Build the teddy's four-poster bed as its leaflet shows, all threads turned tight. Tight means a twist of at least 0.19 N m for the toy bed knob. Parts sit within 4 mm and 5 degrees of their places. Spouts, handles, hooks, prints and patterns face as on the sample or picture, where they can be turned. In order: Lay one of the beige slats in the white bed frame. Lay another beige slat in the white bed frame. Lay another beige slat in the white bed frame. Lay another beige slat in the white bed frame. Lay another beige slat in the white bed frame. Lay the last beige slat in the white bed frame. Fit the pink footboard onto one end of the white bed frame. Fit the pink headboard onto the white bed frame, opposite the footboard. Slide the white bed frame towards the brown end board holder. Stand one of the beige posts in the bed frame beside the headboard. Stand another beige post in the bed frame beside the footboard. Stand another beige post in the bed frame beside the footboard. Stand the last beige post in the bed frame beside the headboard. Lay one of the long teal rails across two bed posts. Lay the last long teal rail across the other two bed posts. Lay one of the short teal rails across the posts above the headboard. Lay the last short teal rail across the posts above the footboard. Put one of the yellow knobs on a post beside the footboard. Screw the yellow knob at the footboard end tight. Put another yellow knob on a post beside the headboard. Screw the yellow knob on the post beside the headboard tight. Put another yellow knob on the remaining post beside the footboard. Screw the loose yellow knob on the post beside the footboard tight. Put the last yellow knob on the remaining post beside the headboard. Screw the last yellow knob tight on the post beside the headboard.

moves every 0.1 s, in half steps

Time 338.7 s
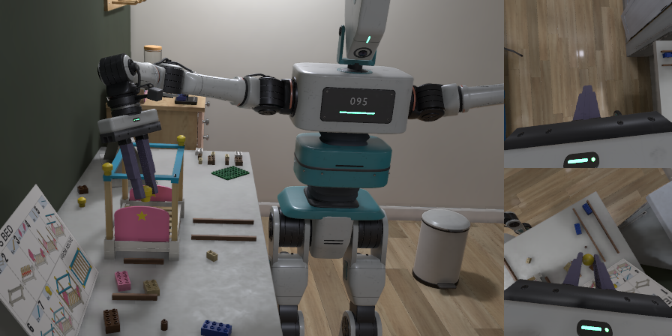C519 R449610526526595481441500419026e447563607 L666606547488594468402483487000e709559630

B435500501
B436500500
B439500500
B445500500
B453500500
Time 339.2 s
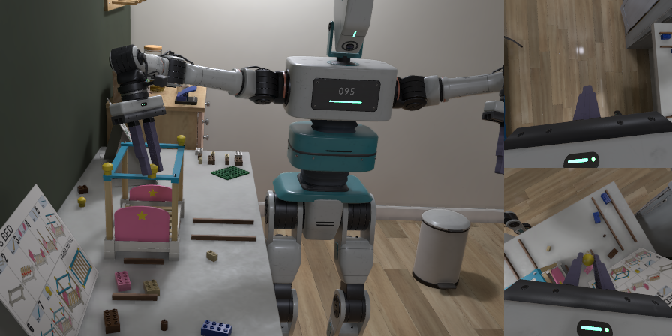C519 R447610556526595481441500419026e445563640 L664606577488594468402483487000e707559664

B462500500
B472500500
B483500500
B494500498
B500500492
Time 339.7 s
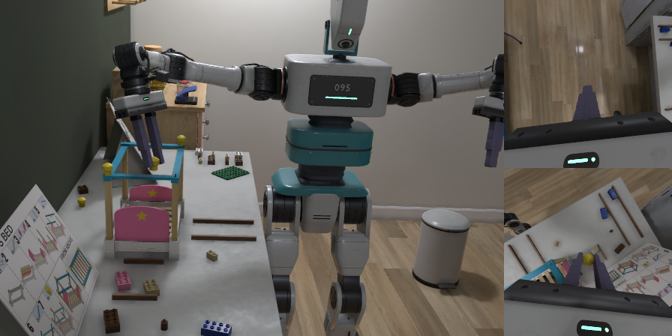C519 R445610570525595481441500420026e444563654 L663606590488594468402483487000e706559677

B502500481
B501500469
R498500504 B499500458
R497500502 L497500499 B499500448
L497500499 B499500439
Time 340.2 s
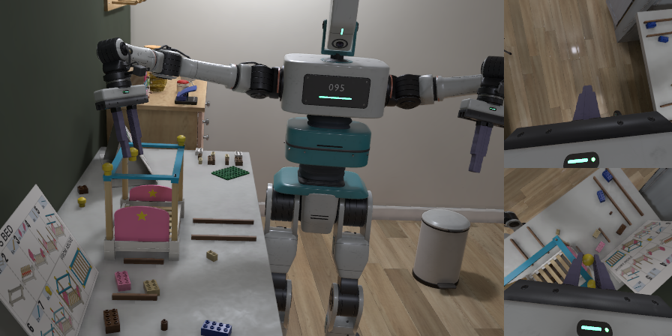C519 R427610590522595477429500429026e438563670 L645606577483594470401483502000e701559660

R498500501 B500500432
B500500427
L498500501 B500500424
B500500423
B500500423
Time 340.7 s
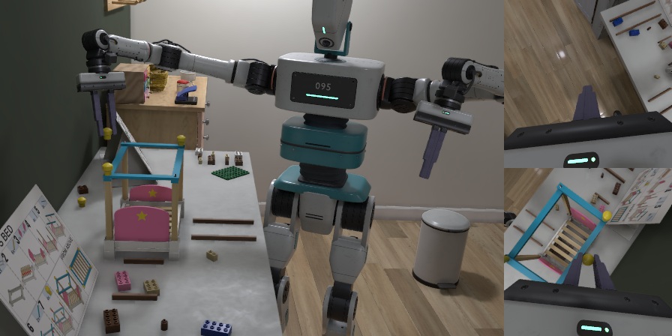C519 R400610635515595472412500452026e434563708 L606607562476594476406483530000e684559626

B500500426
B500500430
B500500436
B500500443
B500500453
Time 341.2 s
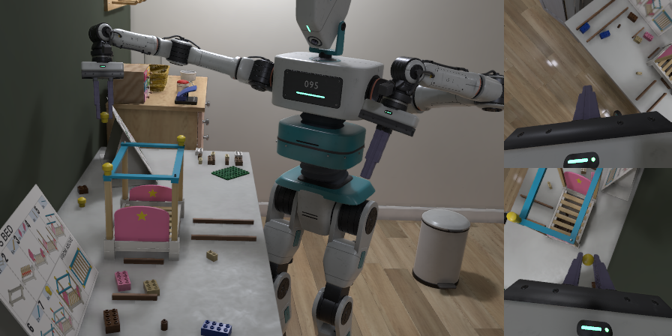C519 R389610679508595469403500475026e440563743 L571607558471594483416483552000e660559600

R502500499 L502500499 B500500464
R501500497 B500500475
R501500497 L503500498 B500500486
R501500497 L504500500
R501500497
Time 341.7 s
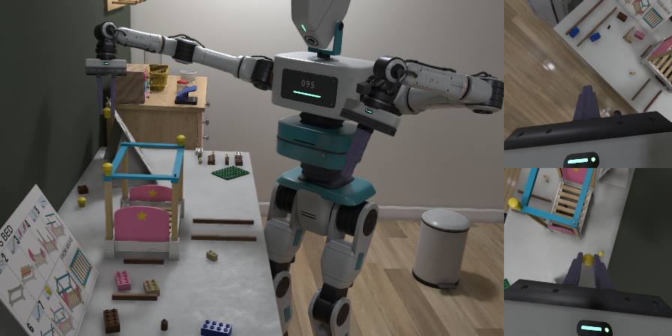C519 R388610691506595469402500481026e444563754 L562607558470594485419483557000e651559593

hold
hold
hold
R506502494500496500500
R512506486500492500500
R525510471499484498500
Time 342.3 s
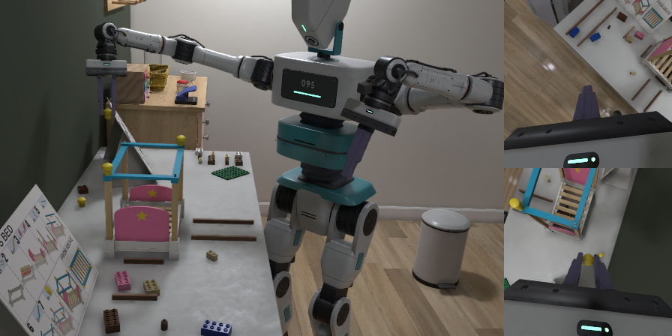C519 R389611689507595469402500478026e443563753 L562606558470594485419483557000e652559593

R533514459499476498500
R542518449497468499500
R548522445497466499500
R544522450497470499500
R535520458497474499500
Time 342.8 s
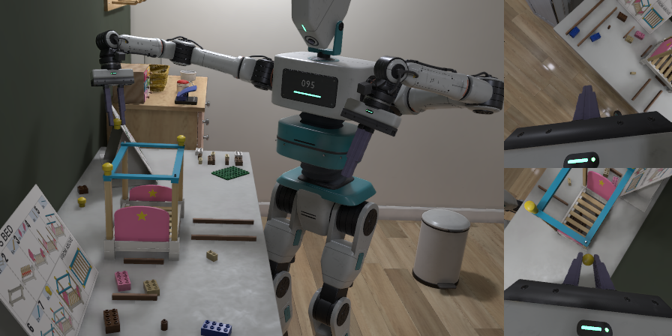C519 R400616676516594471412500453026e442564748 L562607558470594485419483557000e652559593

R523514472499482498500
R512510486499490498500
R504504495
hold
hold
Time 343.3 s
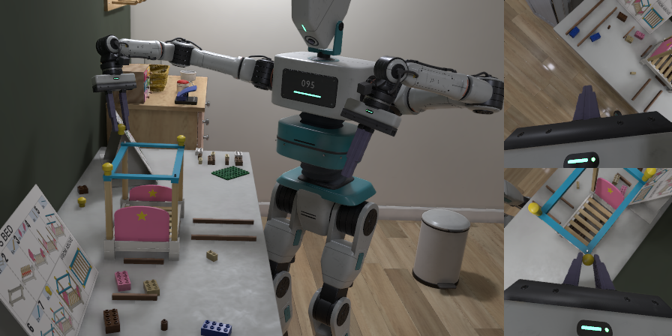C519 R403618672519594471417500445026e441565745 L562606558470594485419483557000e652559593

hold
hold
R508506493
R514510485
R518514480
R516514481
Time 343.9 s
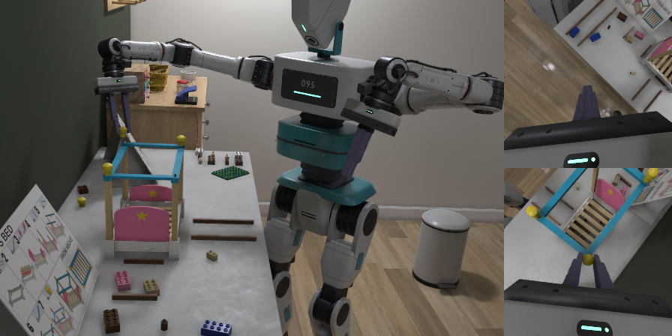C519 R406620669519594471417500445026e441565745 L562607558470594485419483557000e652559593

R509514488
R502512496
R500512500
R500512500
R500510500
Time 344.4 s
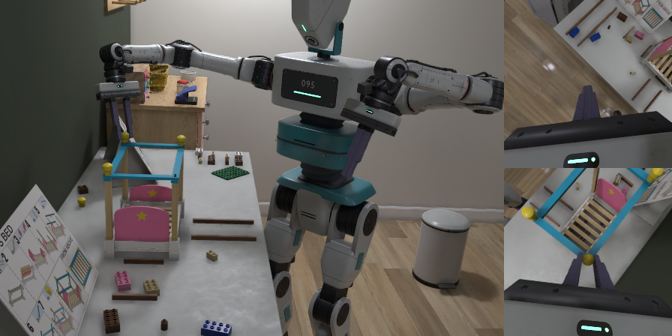C519 R407623668519594471417500445026e441566745 L562607558470594485419483557000e652559593

R501508502
R500510500
hold
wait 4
R501510502502500499510
R501510502502500499509
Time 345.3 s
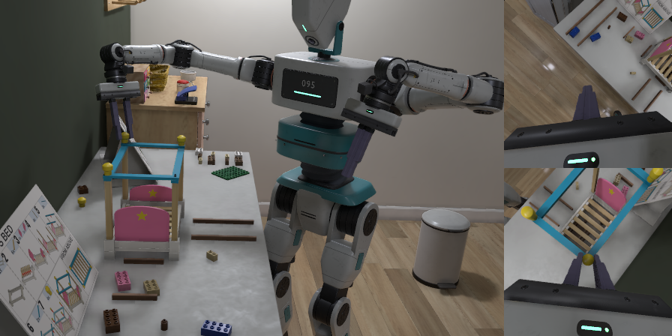C519 R407623667519594471417500445026e441566745 L562607558469594485419483557000e652559593

hold
hold
hold
hold
R500498500501500502500
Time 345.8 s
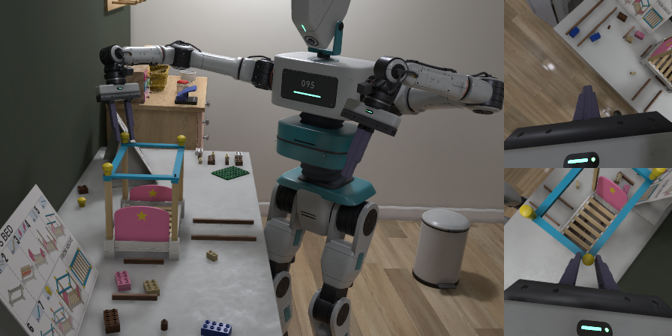C519 R407625668519594472417501445035e441567745 L562607558470594485419483557000e652559593

R498498501508500505500
R498498501515500510500e501478483
R498498501521500515500
R498496501525500518500
R498498504526500517500
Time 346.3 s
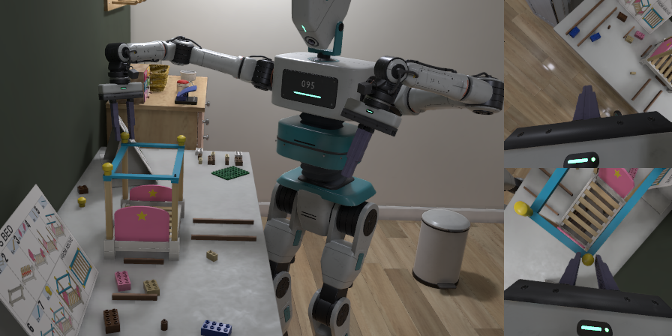C519 R407624668508599489416500445035e441562740 L562606558470594485419483557000e652559593

R498498504524500516500
R498498501517500513500
R499498503511500507500
R500500500
hold
